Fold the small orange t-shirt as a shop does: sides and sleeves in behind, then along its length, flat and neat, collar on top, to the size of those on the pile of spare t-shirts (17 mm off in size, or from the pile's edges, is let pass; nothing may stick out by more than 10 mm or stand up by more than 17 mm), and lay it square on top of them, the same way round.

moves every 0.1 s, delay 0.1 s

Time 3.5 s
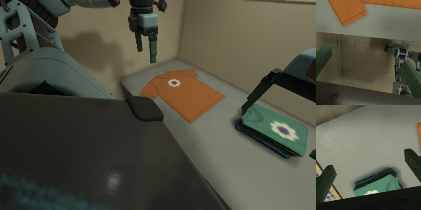C548 R560546275500600500451500587110e585505204 L489545355499600500549500413110e416507340 E560548

hold
E490499
E466497
E433493
E401490
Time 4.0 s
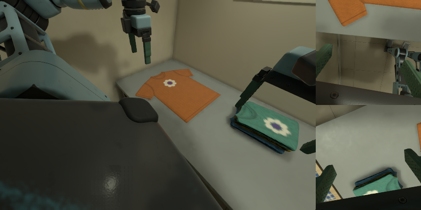C548 R557547280500600500444500583110e587505210 L480546353499600500556500417110e407507333 E556548

E379487
E372487
E381488
E405490
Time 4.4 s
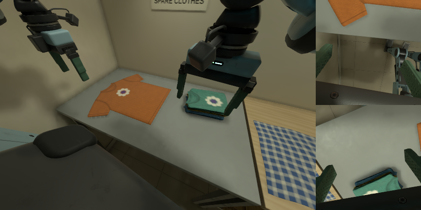C545 R525548299500600500411500545110e585506254 L422547327499600500589500455110e368509274 E527545

E440494
hold
hold
hold
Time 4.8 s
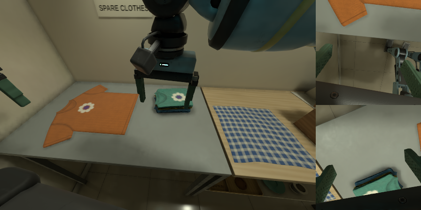C543 R505548303500600500402500520110e575507275 L398547302499600499598500480110e361509237 E512543

hold
hold
hold
E500501
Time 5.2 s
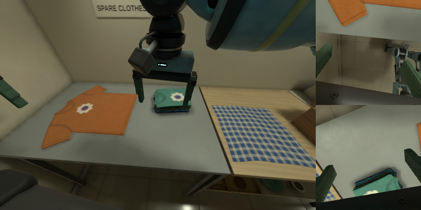C543 R505548303500600500402500520110e575507275 L398547301499600499598500480110e361509236 E511543

E500516
E500543
E500572
E500586
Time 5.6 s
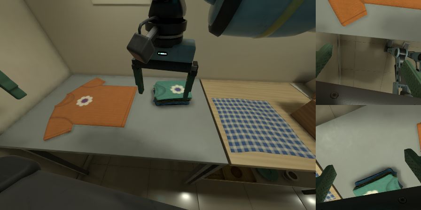C549 R505546304500600500402500520110e575505276 L398545302499600499598500480110e361507237 E511549

E500577
E500549
hold
hold
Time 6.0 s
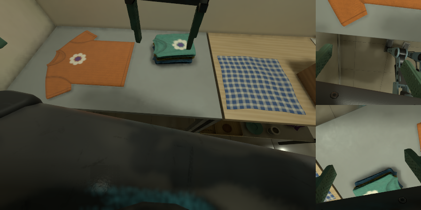C566 R505541309500600500402500520110e575499281 L398540308499600499598500480110e361501242 E511566

hold
hold
hold
hold
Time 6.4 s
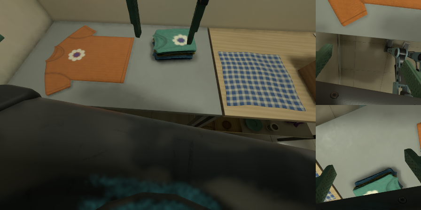C567 R505540309500600500402500520110e575499281 L398539308499600499598500480110e361501243 E511567

E503499
E518490
E545473
E579452
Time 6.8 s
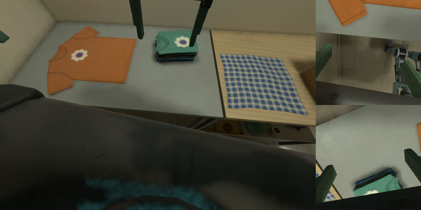C567 R506540309500600500402500522110e576499280 L400539310499600499598500478110e361501245 E512566

E610433
E633420
E645412
E646412
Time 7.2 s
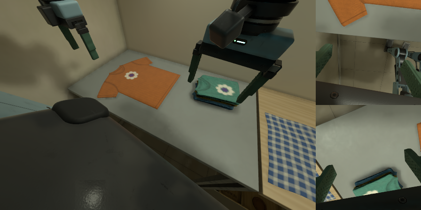C550 R541546293500600500424500565110e589505234 L447545344499600500576500435110e383507305 E541549

E635418
E612432
E580451
E546472
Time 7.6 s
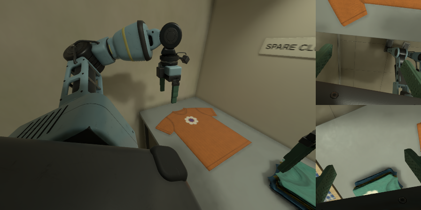C530 R569554258500600500471500596110e578512183 L517553351499600500529500404110e442515353 E573530

hold
hold
hold
hold
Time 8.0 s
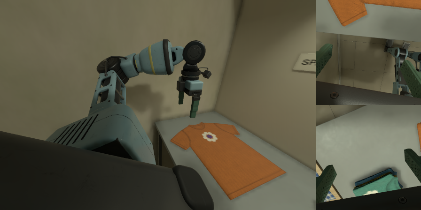C526 R572556250500600500482500598110e573514174 L531555348499600500518500402110e457516358 E580526

hold
hold
E496502
E477510
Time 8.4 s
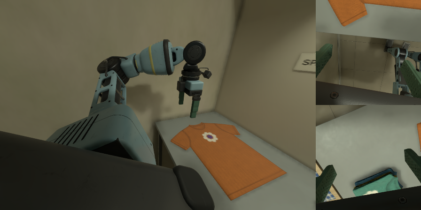C526 R572556250500600500482500598110e573514174 L531555348499600500518500402110e457516358 E580526

E447524
E413539
E385552
E370558
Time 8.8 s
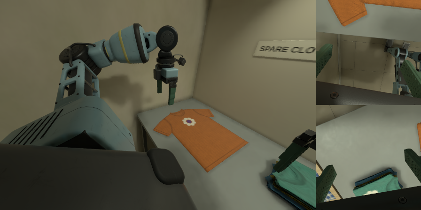C531 R567554263500600500464500593110e581512189 L508553352499600500536500407110e433514349 E569530

E371558
E388550
E419537
E454521
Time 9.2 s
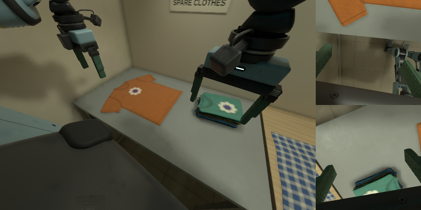C546 R535547296500600500418500557110e588506242 L436546337499600500582500443110e376508292 E535546

hold
hold
hold
hold
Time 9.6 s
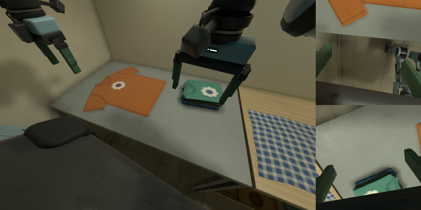C549 R527546300500600500412500548110e586505252 L425545330499600500588500452110e370507278 E529549

hold
hold
B501501502
B506507507
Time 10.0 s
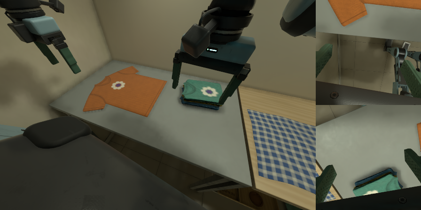C549 R527546300500600500412500548110e586505252 L424545330499600500588500452110e370507278 E529549

B514515516
B521523524
B525528529
B526529530
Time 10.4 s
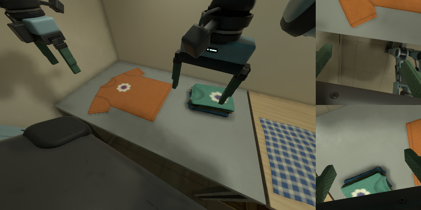C549 R527546300500600500412500548110e587505249 L424545330499600500588501452110e371507277 E529549

B523526527
B517519520
B509510511
hold
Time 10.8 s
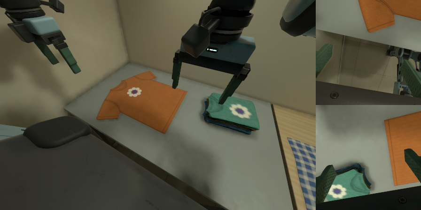C549 R527546300500600499412501548110e587505250 L424546329500600499588500452110e371507277 E529549

hold
hold
hold
hold
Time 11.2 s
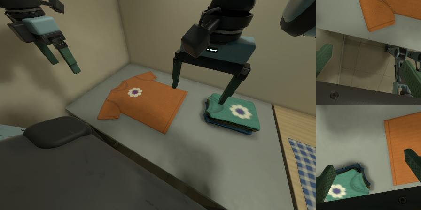C549 R527546300500600500412500548110e586505253 L424545330499600500588500452110e369507278 E529549

hold
hold
R500503501500498500500 L500503501500502500500
R499506502500495500495 L500506504500505500495
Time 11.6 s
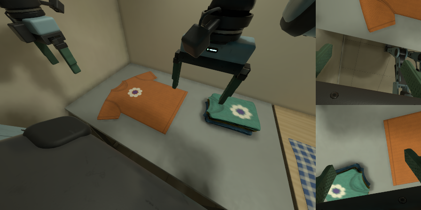C549 R527546300500600500412500547110e586505252 L424545330499600500588500452110e370507278 E529549

R498509504500493500500 L501510507500507500500
R497512504500490500494 L502512508500510500495
R497516505500488500500 L502516510500512500500
R496518506500486500495 L502518512500514500495
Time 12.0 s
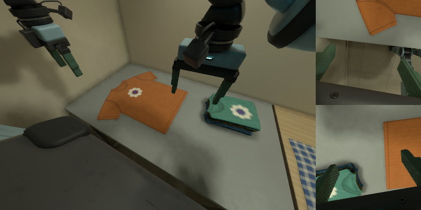C549 R526551301500600499407500536100e585507254 L425550333499600500581500441100e370510281 E529549

R496519507500485500500 L502520513500515500500
R496520507500484500495 L502520513500516500495
R496520507500484500500 L502520512501516500500
R496520507501484500495 L502520513501516500495
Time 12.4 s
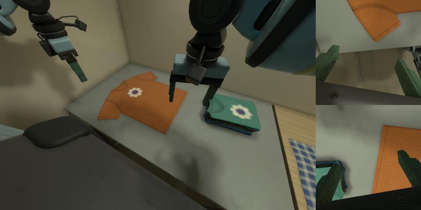C549 R524559304500600499401500513090e584513257 L426559338499600499565500424090e370514285 E529549

R495521506501484500500 L502521513500516500500
R496520506500484500495e496510505 L502521513500516500495
R496520507500484500500e495509505 L502520513500516500500
R496520507500484500494 L502520513501516499495
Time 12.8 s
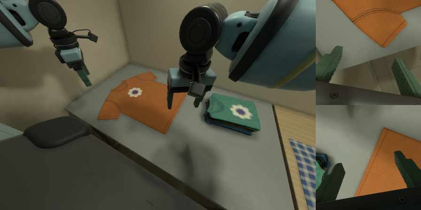C549 R522568307500600500401500489080e583519260 L426568344499600499544500410080e371517289 E529549

R496520507500484500500 L502520513501515499500
R496520507500484500495 L502520513500515500494
R495520507500484500500 L502520513500516500500
R496520507501485500495 L502520513501516500495
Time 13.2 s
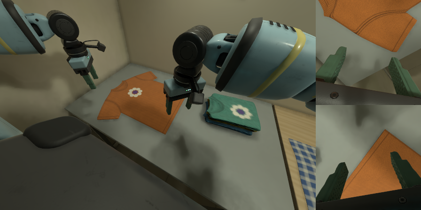C549 R521577310500600499406500465069e581525262 L427577349499600499522499402069e374518293 E529549

R496520507501485500500 L502520513501516500500
R496520507500484500495 L502520513500516500495
R496520507500484500500 L502521513500516500500
R496520507500484500495 L502520513501516500495
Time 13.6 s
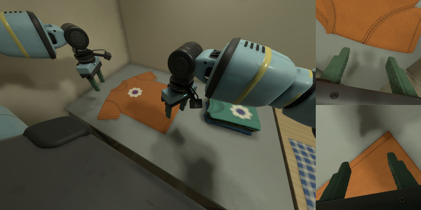C549 R519586313500600500418500443059e578530264 L428586355499600499497499400059e377517297 E529549

R496520507500484500500e493509503 L502520513501515500500
R496520506500484500495 L502520512500515499495
R496520506501485500500 L502520512500516499500
R495520507501485500497 L502519512501515500497
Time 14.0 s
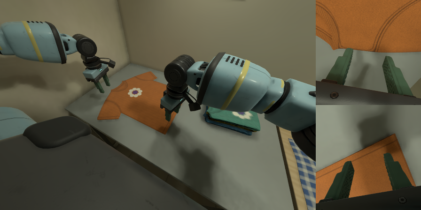C549 R517594316500600499432500427049e575535266 L429594360500600500476500403049e382517302 E529549

R497516506500487500500 L502516511501513500500
R497513505500489500500 L501514509500511500500
R498510504500492500500 L501510507500508500500
R498507502500495500500 L501507505500505500500
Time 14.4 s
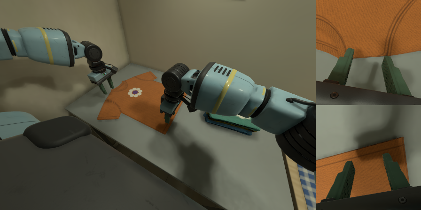C549 R515602319500600500449500414046e572540267 L430602365500600499455499411046e386518307 E529549

R499504501500497500500
R500501500500499500497 L500501500501501500497
R500500500500500500497 L500500500501500500497
L499500500500500500500
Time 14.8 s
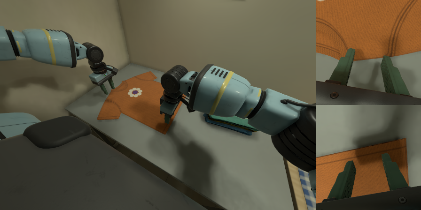C549 R515604319500600500452500412043e571542267 L430604366500600500452500412043e388518308 E529549

R500500500
hold
hold
R500505501 L500505500
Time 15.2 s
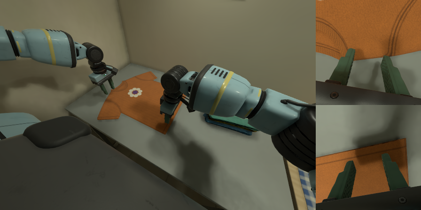C549 R515604319500600500452500412043e571542267 L430603366500600500452500412043e387519308 E529549

R501509501 L499510501
R501511502 L499511503
R501511502 L499510503
R500511502 L499511502
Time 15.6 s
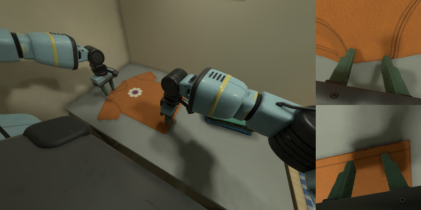C549 R516607320500600499452500412043e571543267 L429607366500600500452500412043e388519309 E529549

R500510502 L499510502
R500506501 L500506501
hold
hold
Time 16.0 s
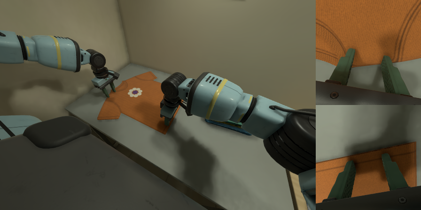C549 R516611320500600499452500412043e570546267 L429611367500600500452500412043e389521310 E529549

hold
R500501500 L500502500
R500502500 L500504500
R500503500 L500504500
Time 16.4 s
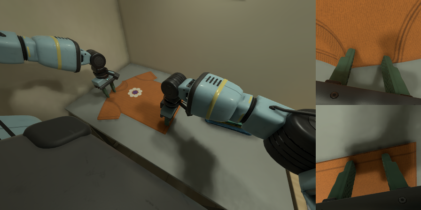C549 R516611320500600500452500412043e570546267 L429611367500600500452500412043e389521310 E529549

R501503500 L500504500
R501503500 L500504500
R501503500e502498499 L501504500
R500503500
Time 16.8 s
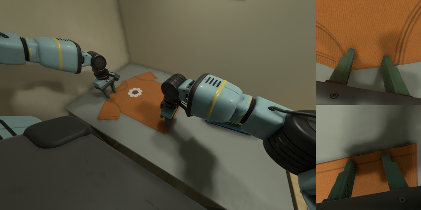C549 R516612320500600500452500412043e570547267 L429613367500600500452500412043e390521311 E529549

R500503500500500500500
hold
hold
hold
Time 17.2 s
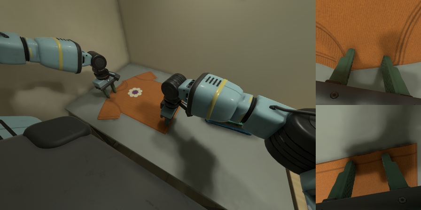C549 R516611320500600500452500412043e570546267 L429613367500600500452500412043e390521311 E529549

R500503500500500500493 L499502500500500500493
hold
hold
hold
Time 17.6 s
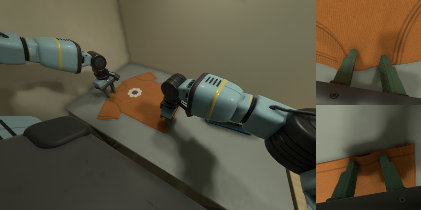C549 R516611320500600500452500412036e570546267 L429613367500600500452500412036e390521311 E529549

R501503500500500500494 L500502500500500500495
hold
hold
hold
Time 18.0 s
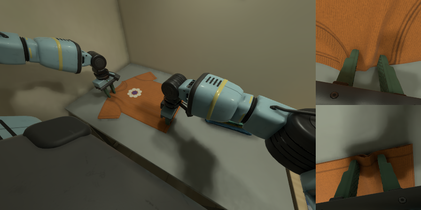C549 R516611320500600500452500412031e570546267 L429613367500600500452500412031e390521311 E529549

R500503500500500500494 L500502500499500500493
hold
hold
hold
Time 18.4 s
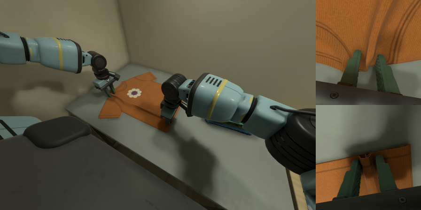C549 R516611320500600500452500412025e570546267 L429613367500600500452500412024e390521311 E529549

R500503500500500500494 L499502500500500500494
hold
hold
hold
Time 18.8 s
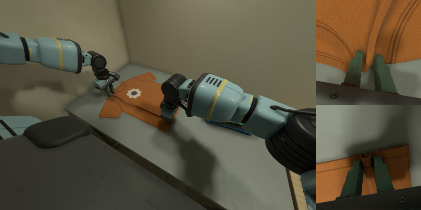C549 R516611320500600500452500412019e570546267 L429613367500600500452500412018e390521311 E529549

R500503500500500500494 L499502500500499500494
hold
hold
hold
